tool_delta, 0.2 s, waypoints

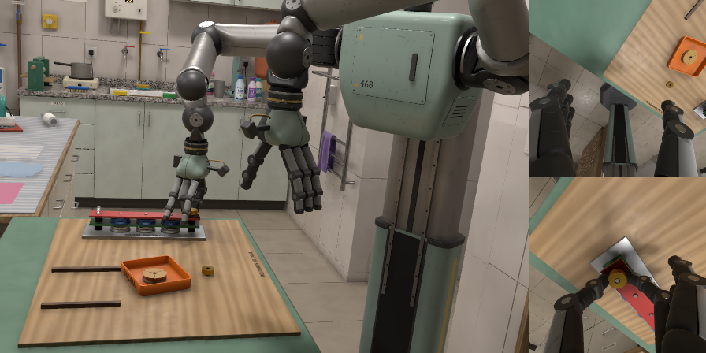R -147 447 1385, -1 100 0, -37 0 -93, 21, tips 0 -21 145, 23 78 145, 0 18 146, -23 87 142. L 44 264 956, 0 100 0, -71 0 71, 126, tips 0 76 145, 23 -74 147, 0 -74 147, -23 -74 147. Base. Camera 527, 2 24 97, 100 -9 0

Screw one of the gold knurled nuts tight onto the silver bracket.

R500499500500501612486t500510496i500500500m500484494r500502498 L501499500500500500500 B500500500
